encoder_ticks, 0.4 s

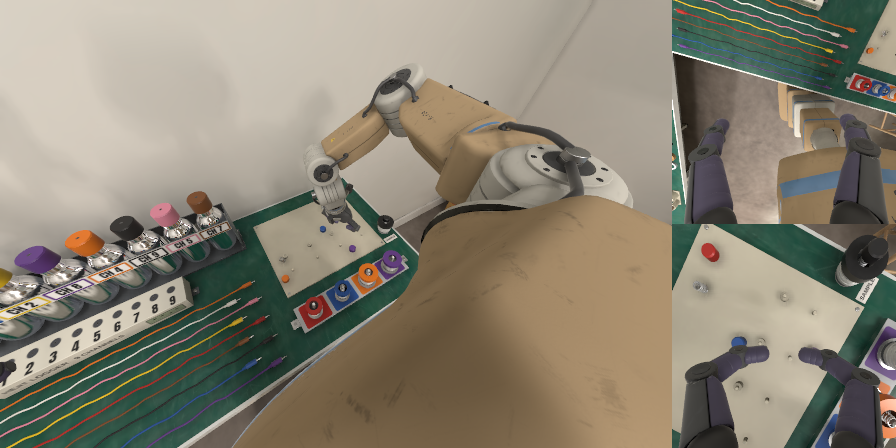R joints 89 44 -125 99 -68 -21 -41, 358 -434 79, 7 -33 -94, -99 -14 -2, 30, tips 0 -24 130, 0 23 131. L joints 142 25 -98 114 -84 48 -91, 294 183 448, 0 0 -100, 0 -100 0, 126, tips 0 75 146, 0 -74 147. Torso joints 556. Base. Head -49 51. Camera 68 -59 664, 41 -48 -77, -76 -65 0
3059,2546,620,3172,1279,1808,1580,30,0,-24,130,0,23,131,3659,2335,936,3350,1093,2591,1009,126,0,75,146,0,-74,147,556,0,0,2048,1487,2624

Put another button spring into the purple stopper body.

3039,2500,625,2919,1381,1848,1239,30,0,-24,130,0,23,131,3659,2335,936,3351,1093,2591,1010,126,0,75,146,0,-74,147,556,0,0,2048,1487,2623
